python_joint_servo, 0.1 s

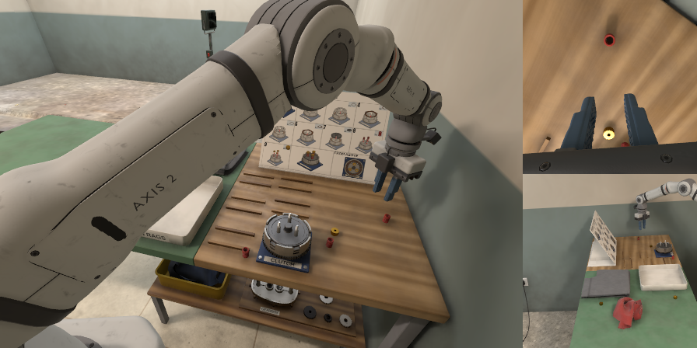R joints 57 58 57 0 65 14, 446 -597 945, 0 0 -100, -94 -33 0, 28. Torso joints 535. Base. Camera -28 -242 1333, 82 -7 -57, -7 -100 3
arm.servo_j([0.996, 1.012, 0.992, -0.002, 1.135, 0.241])
arm.gripper.move(0.028)
torso.move(0.535)
base.move(0.000, 0.000, 0.000)

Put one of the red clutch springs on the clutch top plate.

arm.servo_j([1.013, 1.183, 0.724, -0.001, 1.226, 0.208])
